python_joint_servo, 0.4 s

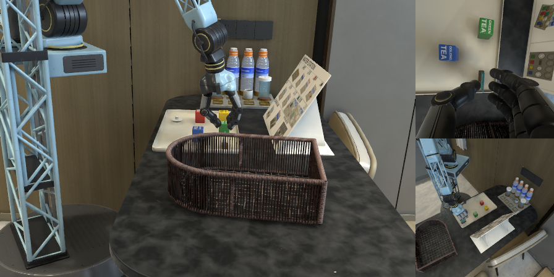R joints 71 39 16 117 10 20 -37, 434 -478 101, 25 4 -97, 83 -52 19, 16, tips 0 -21 176, 30 19 179, 0 18 178, -30 18 178. Torso joints 509. Base. Camera -354 -1631 523, 50 80 -33, 85 -53 2
arm.servo_j([1.243, 0.681, 0.283, 2.037, 0.170, 0.357, -0.643])
arm.gripper.move(0.016)
arm.move_thumb(0.000, -0.021, 0.176)
arm.move_index(0.030, 0.019, 0.179)
arm.move_middle(0.000, 0.018, 0.178)
arm.move_ring(-0.030, 0.018, 0.178)
torso.move(0.509)
base.move(0.000, 0.000, 0.000)

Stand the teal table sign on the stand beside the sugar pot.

arm.servo_j([1.267, 0.704, 0.285, 2.030, 0.170, 0.340, -0.659])
arm.move_middle(0.000, 0.018, 0.177)
